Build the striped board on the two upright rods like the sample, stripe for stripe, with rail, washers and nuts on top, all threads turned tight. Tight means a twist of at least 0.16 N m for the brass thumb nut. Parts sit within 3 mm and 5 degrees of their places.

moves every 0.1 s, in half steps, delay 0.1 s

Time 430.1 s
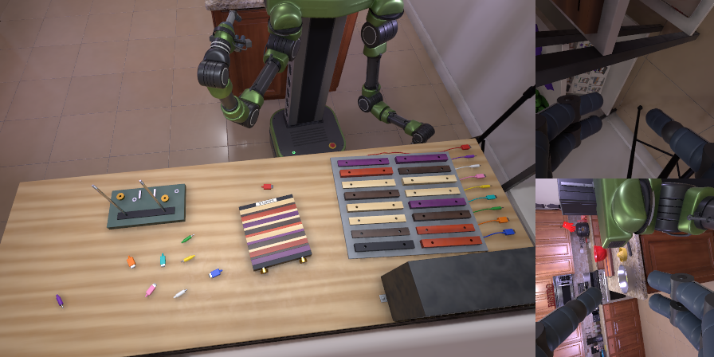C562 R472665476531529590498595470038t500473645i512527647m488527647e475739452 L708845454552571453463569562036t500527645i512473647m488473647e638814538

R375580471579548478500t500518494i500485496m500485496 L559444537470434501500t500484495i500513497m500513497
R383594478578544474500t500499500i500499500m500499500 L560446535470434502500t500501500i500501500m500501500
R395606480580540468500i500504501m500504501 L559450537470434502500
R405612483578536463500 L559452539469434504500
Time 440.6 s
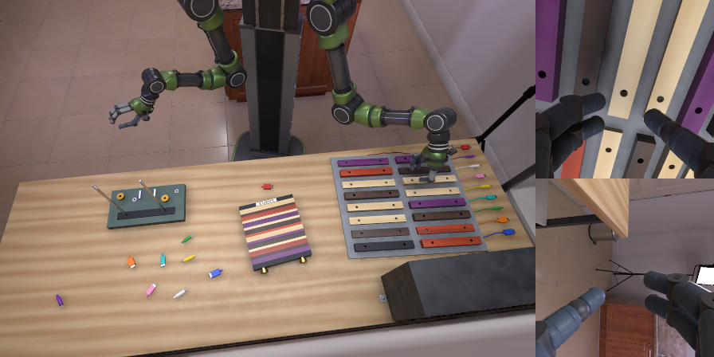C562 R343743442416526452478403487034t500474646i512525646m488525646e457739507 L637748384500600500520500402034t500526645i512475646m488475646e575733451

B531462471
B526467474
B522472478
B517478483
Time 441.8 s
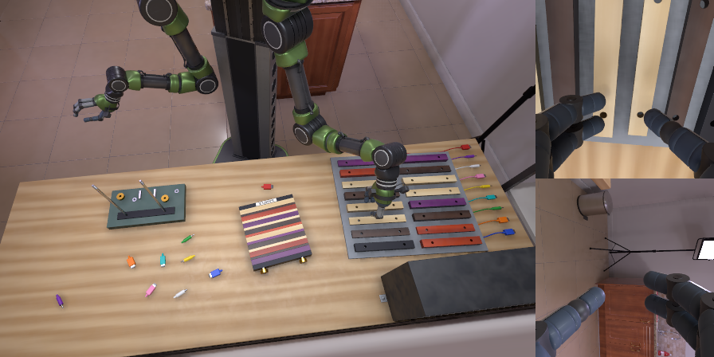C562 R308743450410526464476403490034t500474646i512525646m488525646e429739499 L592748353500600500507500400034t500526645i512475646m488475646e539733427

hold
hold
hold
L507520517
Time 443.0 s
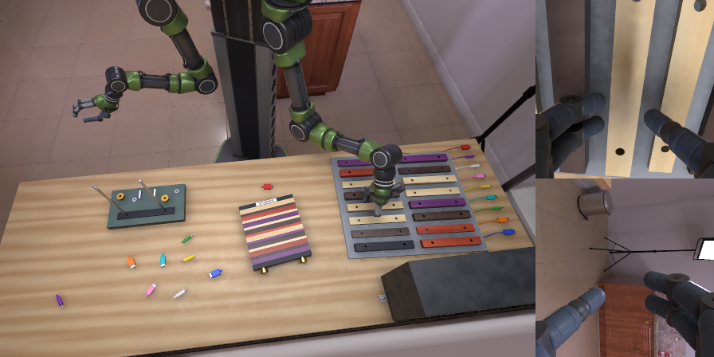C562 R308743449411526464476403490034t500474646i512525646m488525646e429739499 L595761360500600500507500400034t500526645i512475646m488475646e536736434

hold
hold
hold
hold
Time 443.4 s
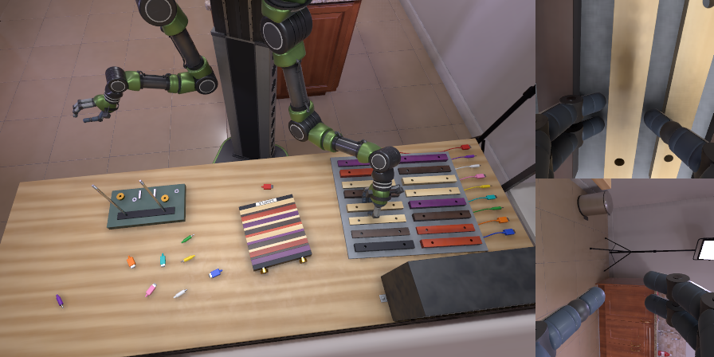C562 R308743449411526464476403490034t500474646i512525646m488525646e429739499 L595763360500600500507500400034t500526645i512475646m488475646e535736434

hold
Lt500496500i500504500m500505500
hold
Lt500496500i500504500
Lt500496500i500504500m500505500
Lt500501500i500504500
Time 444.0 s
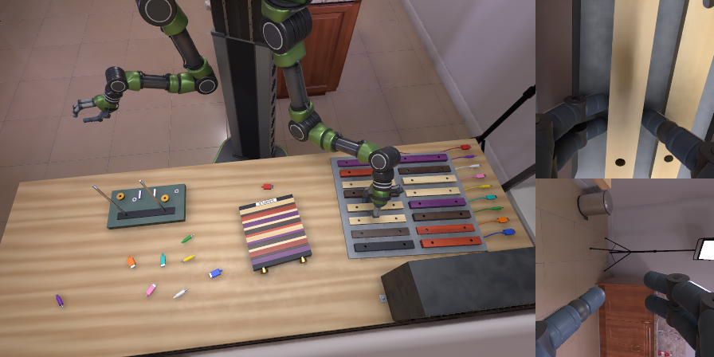C562 R308743449411526464476403490034t500474646i512525646m488525646e429739499 L595763360500600500507500400026t500522645i512479647m488479647e535736434

Lt500497499i500502499m500503499
Lt500488496i500508497m500508497
Lt500480492i500513495m500513495
L499484502t500479491i500514495m500515494
L499456502i500515495m500516494
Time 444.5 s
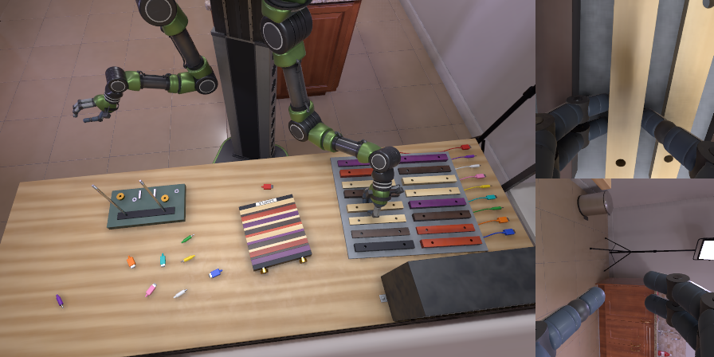C562 R308743449411526464476403490034t500474646i512525646m488525646e429739499 L595763360500600500507500400023t500520644i512480646m488481646e535736434

L489432484492504504500
L471420454478514514500t500481493i500516495
L448422422465522522500
L432424401456528525500
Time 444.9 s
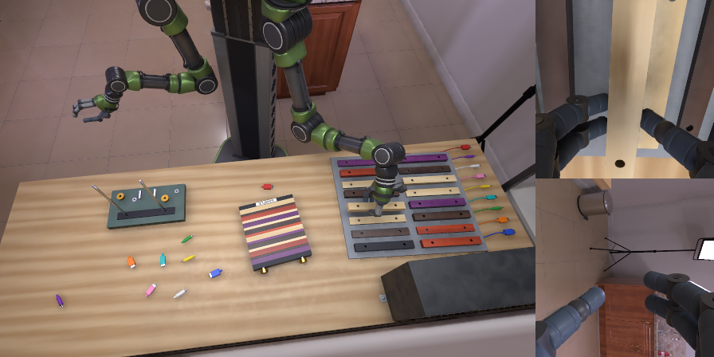C562 R308743449411526464476403490034t500474646i512525646m488525646e429739499 L592753355496600493502493400022t500520644i512480646m488481646e538735432

L417430394453532527500
L411432394451532528500
L403432398451532526500
L400430403449530525500
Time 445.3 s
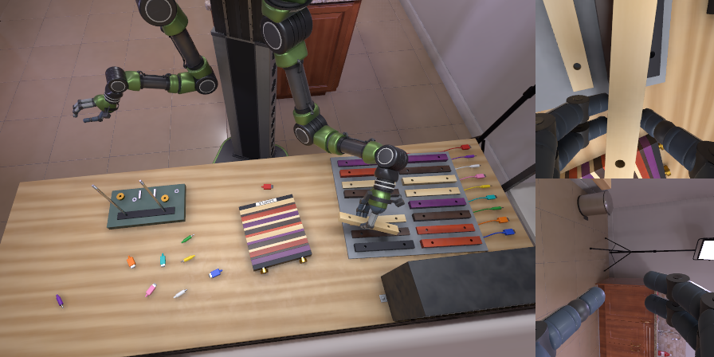C562 R308743449411526464476403490034t500474646i512525646m488525646e429739499 L578741336477592469488466407022t500520644i512480646m488481646e540733427

L394430408450528523500
L390430413451526521500
L387430416453522520500
L383430421455520521500
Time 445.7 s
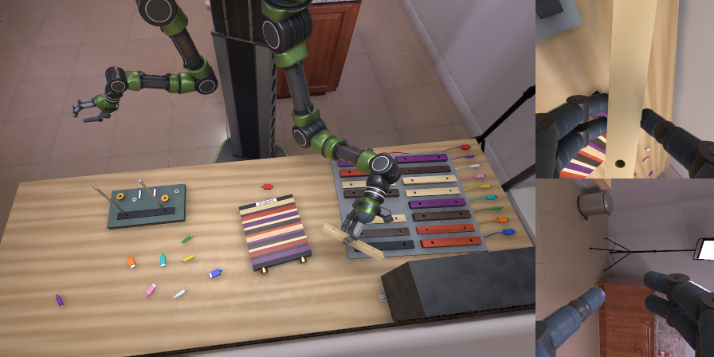C562 R308743449411526464476403490034t500474646i512525646m488525646e429739499 L559729319459576450479439424022t500520644i512480646m488481646e539732423

L380430424456516519500
L377432427456512517500
L374436430459508516500
L370438433461506516500
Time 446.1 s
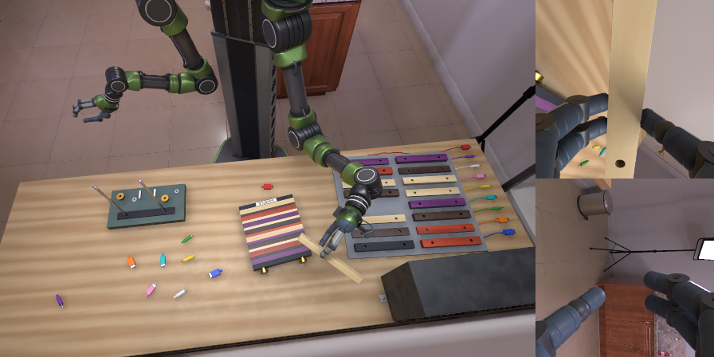C562 R308743449411526464476403490034t500474646i512525646m488525646e429739499 L538717304447557437480420444022t500520644i512480646m488480646e534732420

L367440438463502515500
L363442442464498513500
L360448445467492510500
L356452450470488509500
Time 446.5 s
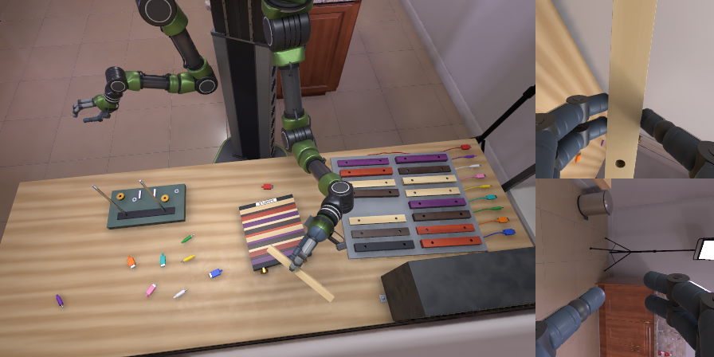C562 R308743449411526464476403490034t500474646i512525646m488525646e429739499 L512705291442535426488407465022t500520644i512480646m488480646e524732417

L353454455475482506500
L349456460477478505500
L346458468480472504500
L344460475483466501500
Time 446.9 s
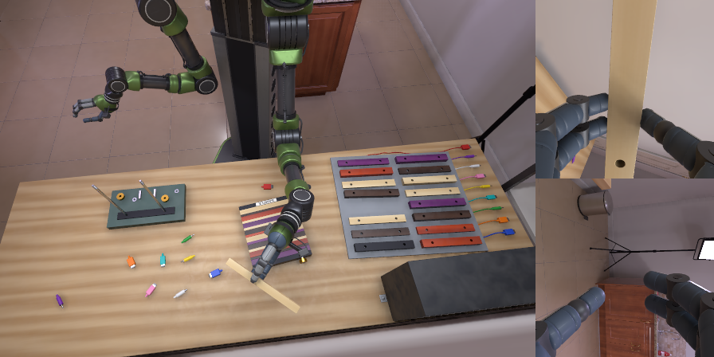C562 R308743449411526464476403490034t500474646i512525646m488525646e429739499 L490698284449524417493403476022t500520644i512480646m488480646e516732415

L341464489492458499500
L339468503501452496500t500482493i500517493
L346472520511448497500
L361480538522448497500
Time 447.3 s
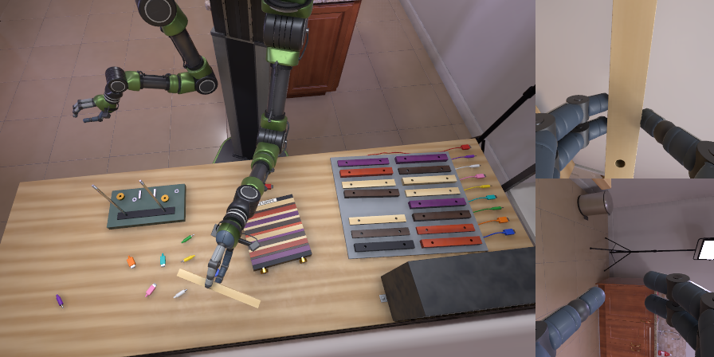C562 R308743449411526464476403490034t500474646i512525646m488525646e429739499 L463693281472520406498402479022t500520644i512480646m488481646e503731414

L375492551535450497500
L382506568549454498500
L381514585565456501500
L383520602575464502500
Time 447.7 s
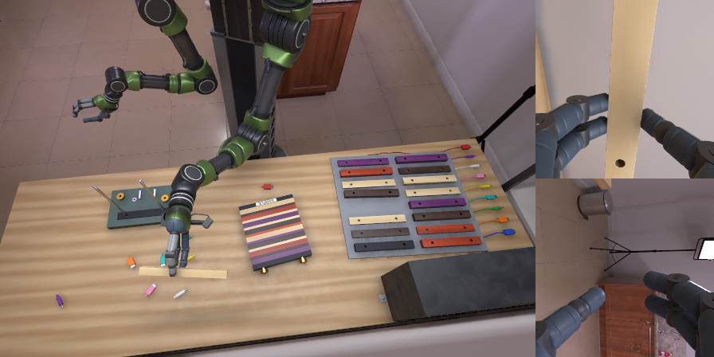C562 R308743449411526464476403490034t500474646i512525646m488525646e429739499 L441692289500541409506409459022t500520644i512480646m488481646e485726412

L388518614581474504500
L394512621584486507500
L400500623583494509500
L407484625582500508500
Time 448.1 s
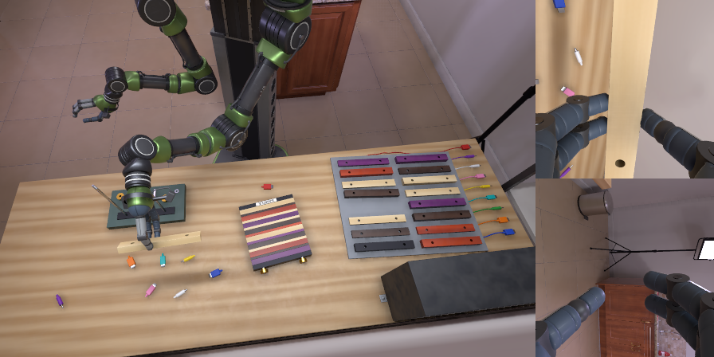C562 R307743449411526464476403490034t500474646i512525646m488525646e429739499 L421696309509578438517437424022t500520644i512480646m488481646e466714408

L416472626580504508500
L424458620575508508500
L433450612568510510500
L446454592552508509500
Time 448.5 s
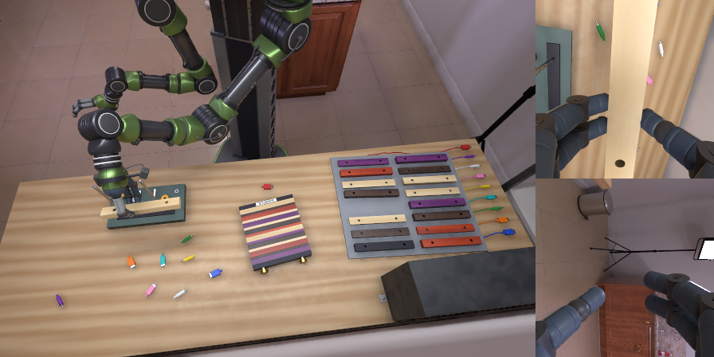C562 R307743450411526464476403490034t500474646i512525646m488525646e429739499 L404691333503599483515483403022t500520644i512480646m488481646e450694403

L458466568536506506500
L476482540520502503500
hold
L501496504504500501500
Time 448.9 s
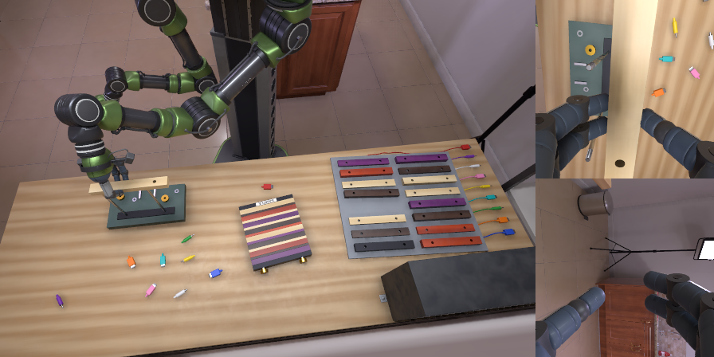C562 R307743450411526464476403490034t500474646i512525646m488525646e429739499 L398687343501600499513499401022t500520644i512480646m488481646e447687402

hold
hold
L504498501
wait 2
L506500502
hold
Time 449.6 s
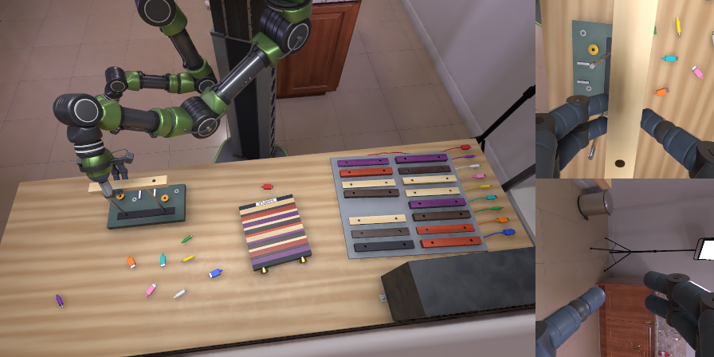C562 R307743450411526464476403490034t500474646i512525646m488525646e429739499 L398687343500600500513500401022t500520644i512480646m488481646e446687402

hold
hold
hold
L486506510
L466514520498500499500
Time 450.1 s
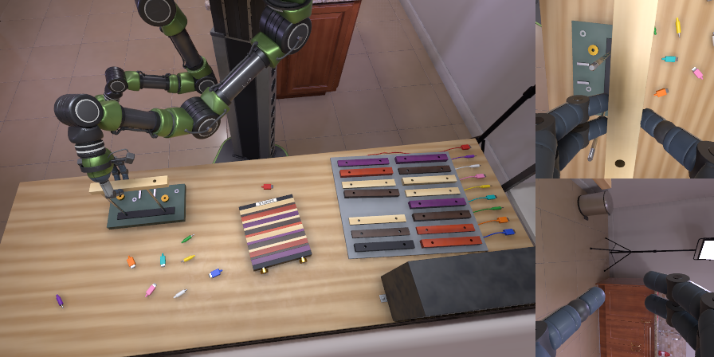C562 R307743449411526464476403490034t500474646i512525646m488525646e429739499 L398687343500600500513500401022t500520644i512480646m488481646e447687402

L446524530497502497500
L435528535
L435530537
L441528533498502499500
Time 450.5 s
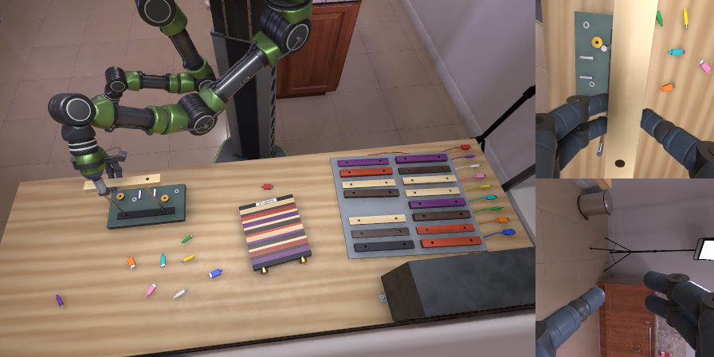C562 R307743450411526464476403490034t500474646i512525646m488525646e429739499 L390691347502600499512499401022t500520644i512480646m488481646e443686406

L458526524
L476526515
L491526508
L499528504
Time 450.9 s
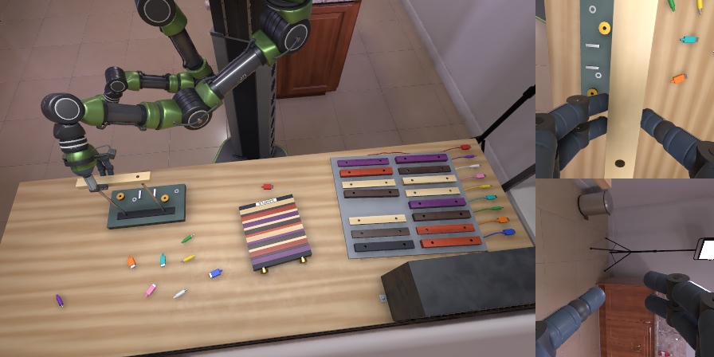C562 R307743450411526464476403490034t500474646i512525646m488525646e429739499 L381696351502600498511498401022t500520644i512480646m488481646e440685409

L501526503
L502526501
L504526501t500483494m500517493
L504522501
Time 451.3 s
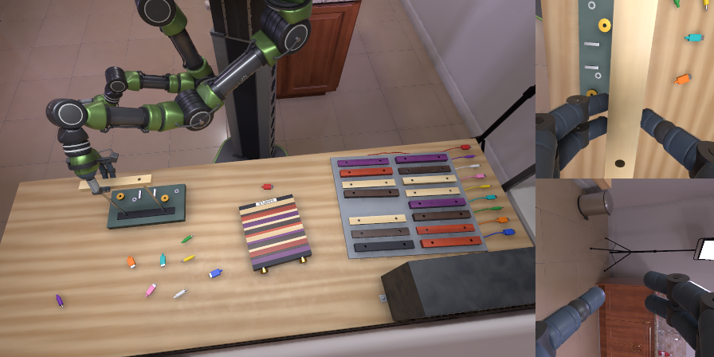C562 R307743449411526464476403490034t500474646i512525646m488525646e429739499 L380701351502600498511498401022t500520644i512480646m488481646e441688410

L504514501
hold
L504508501
hold
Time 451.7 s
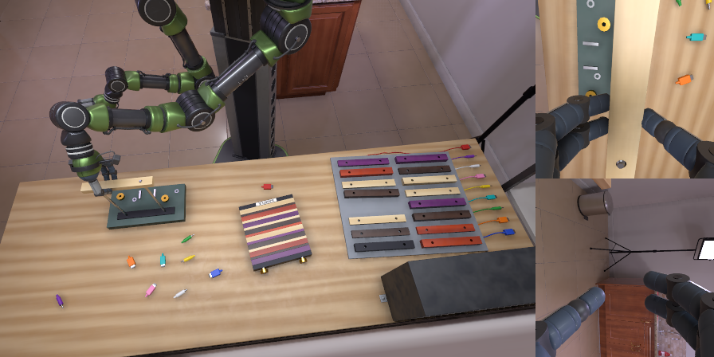C562 R308743450411526464476403490034t500474646i512525646m488525646e429739499 L381703351502600498511498401022t500521645i512481645m488482645e442689411

hold
L504500501496500499500t500481493i500515495m500515495
L503494503492500499500
L503494503
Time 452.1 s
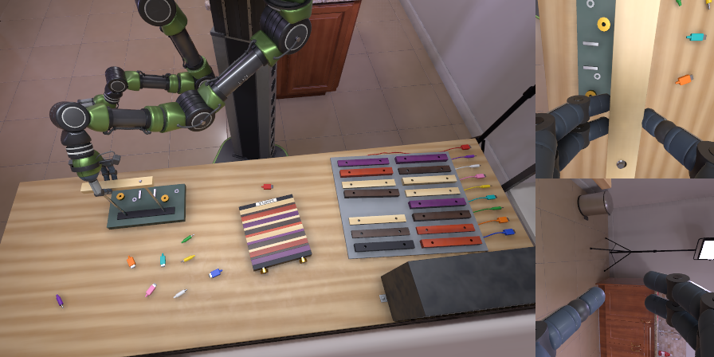C562 R307743450411526464476403490034t500474646i512525646m488525646e429739499 L381703351502600498511497401022t500521645i512481645m488482645e442689411

hold
hold
hold
L504496501
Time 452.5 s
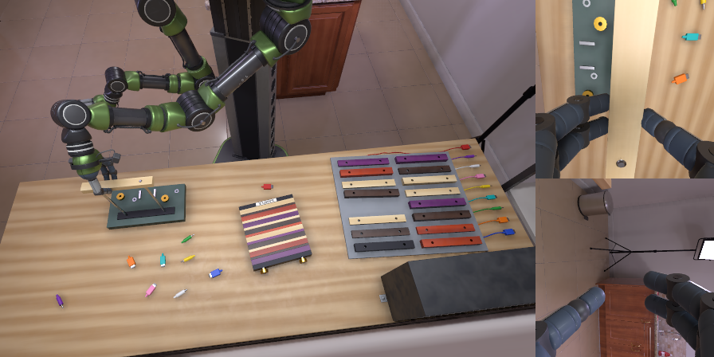C562 R307743449411526464476403490034t500474646i512525646m488525646e429739499 L381703351502600494511494401022t500520645i512481646m488481646e442690412

hold
L504494501
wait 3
L502500501502500501500
L500500500503500499500
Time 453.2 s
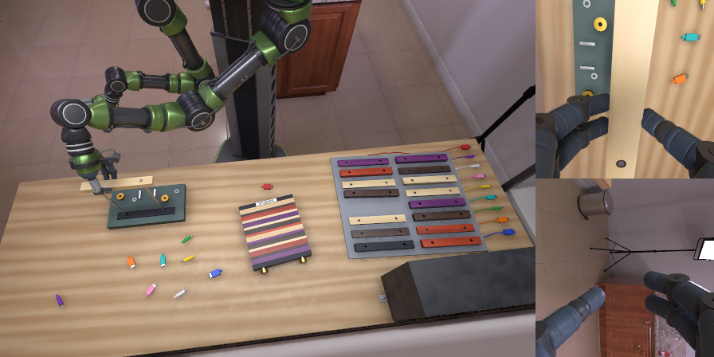C562 R307743450411526464476403490034t500474646i512525646m488525646e429739499 L381702351502600495511494401022t500520645i512481646m488481646e442690412

L502504501
L502506501
L503510503
L503510503
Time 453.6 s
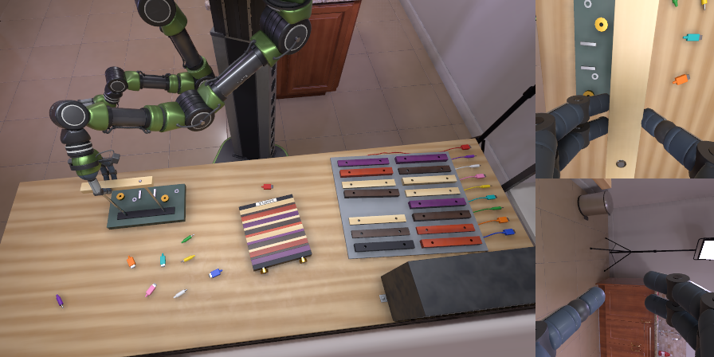C562 R307743450411526464476403490034t500474646i512525646m488525646e429739499 L380703351503600496511495401022t500520645i512481646m488481646e441689411

hold
hold
L504502501
L504496501
L504494501500500500500
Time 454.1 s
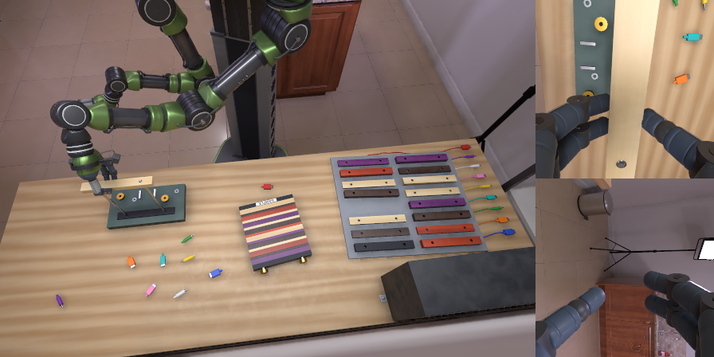C562 R307743450411526464476403490034t500474646i512525646m488525646e429739499 L380703351502600495511495401022t500521645i512481646m488481646e441689411

hold
hold
hold
hold
